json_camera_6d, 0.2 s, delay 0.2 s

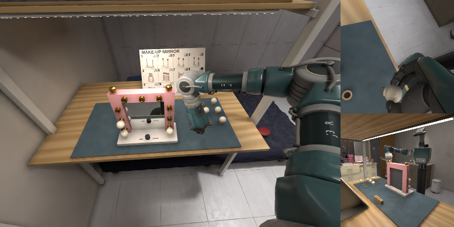R 113 53 626, -12 46 88, 57 76 -32, 27, tips 15 23 124, 24 64 125, 6 65 125, -10 43 55, -22 41 51. Base. Head -17 45. Camera 591, 0 -71 -71
{"arm": {"position": [0.113, 0.053, 0.626], "rotation": [0.815, -0.461, 0.351, 0.567, 0.760, -0.317], "gripper": 0.027, "thumb": [0.015, 0.023, 0.124], "index": [0.024, 0.064, 0.125], "middle": [0.006, 0.065, 0.125], "ring": [-0.010, 0.043, 0.055], "little": [-0.022, 0.041, 0.051]}, "base": [0.000, 0.000, 0.000], "head": [-0.299, 0.780]}

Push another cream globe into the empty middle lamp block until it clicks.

{"arm": {"position": [0.066, 0.063, 0.606], "rotation": [0.541, -0.793, 0.280, 0.826, 0.564, 0.004], "gripper": 0.012, "thumb": [0.016, 0.037, 0.122], "index": [0.023, 0.058, 0.123], "middle": [0.006, 0.059, 0.123], "ring": [-0.010, 0.044, 0.055], "little": [-0.022, 0.042, 0.051]}, "base": [0.000, 0.000, 0.000], "head": [-0.299, 0.781]}
